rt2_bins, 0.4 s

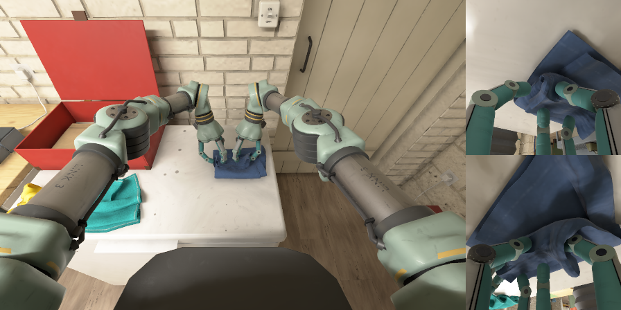R 598 -32 41, -28 22 -93, -91 -36 18, 36, tips 0 -26 147, 23 13 146, -23 13 146. L 592 54 42, -27 -24 -93, 92 -36 -17, 37, tips 0 26 147, 23 -14 147, -23 -13 147. Base. Head 0 48. Camera 107 0 602, 66 0 -75, 0 -100 0

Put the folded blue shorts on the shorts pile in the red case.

0 127 124 130 128 128 128 190 128 128 128 128 128 128 128 128 128 128 131 130 128 128 128 189 128 128 128 128 128 128 128 128 128 128 128 128 128 128
